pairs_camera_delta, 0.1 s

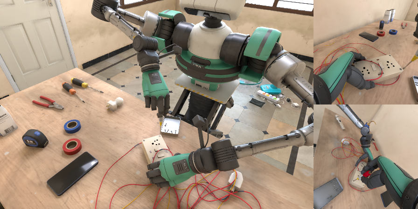R 15 24 622, 3 82 57, 29 54 -79, 3, tips 16 37 123, 24 55 126, 4 54 124, -10 41 57, -19 37 58. L 20 196 608, -24 32 92, 92 -23 32, 70, tips 16 -4 125, 21 -89 126, 4 -89 125, -12 -90 121, -28 -85 109. Camera 562, 1 -78 -63

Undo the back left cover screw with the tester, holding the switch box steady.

R: position x=+1 y=+1 z=+0 rotation rx=+0.0 ry=+17.1 rz=+12.3 grip=-3 thumb thumb_x=+2 thumb_y=+25 thumb_z=-11 index index_x=-4 index_y=-15 index_z=-6 middle middle_x=+1 middle_y=-11 middle_z=-6 ring ring_x=+0 ring_y=+0 ring_z=-1 little little_x=+1 little_y=+0 little_z=+0 | L: position x=+0 y=+1 z=+1 rotation rx=+0.2 ry=+0.2 rz=-0.3 grip=-15 thumb thumb_x=+1 thumb_y=-36 thumb_z=-5 index index_x=-1 index_y=+20 index_z=-1 middle middle_x=+0 middle_y=+13 middle_z=-1 ring ring_x=+0 ring_y=+4 ring_z=+0 little little_x=+1 little_y=+0 little_z=+1
